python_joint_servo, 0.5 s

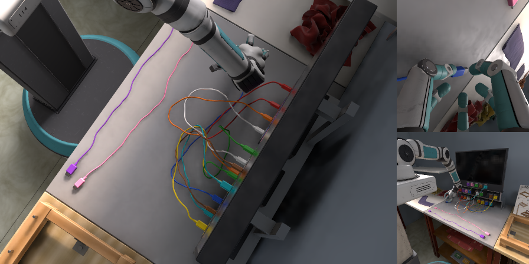R joints -14 85 60 -131 -53 81, 602 295 44, -24 56 -79, 31 82 49, 45, tips 0 -31 147, 29 -10 147, 18 25 146, -18 25 146, -29 -10 146. Torso joints 875. Base. Camera 748 -245 1274, -11 19 -98, 85 53 1
arm.servo_j([-0.248, 1.482, 1.052, -2.286, -0.927, 1.421])
arm.gripper.move(0.045)
arm.move_thumb(0.000, -0.031, 0.147)
arm.move_index(0.029, -0.010, 0.147)
arm.move_middle(0.018, 0.025, 0.146)
arm.move_ring(-0.018, 0.025, 0.146)
arm.move_little(-0.029, -0.010, 0.146)
torso.move(0.875)
base.move(0.000, 0.000, 0.000)

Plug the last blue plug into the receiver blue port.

arm.servo_j([-0.273, 1.541, 0.984, -2.291, -0.940, 1.421])
arm.gripper.move(0.030)
arm.move_thumb(0.000, -0.021, 0.147)
arm.move_index(0.021, -0.007, 0.147)
arm.move_middle(0.013, 0.018, 0.146)
arm.move_ring(-0.013, 0.018, 0.146)
arm.move_little(-0.021, -0.006, 0.146)
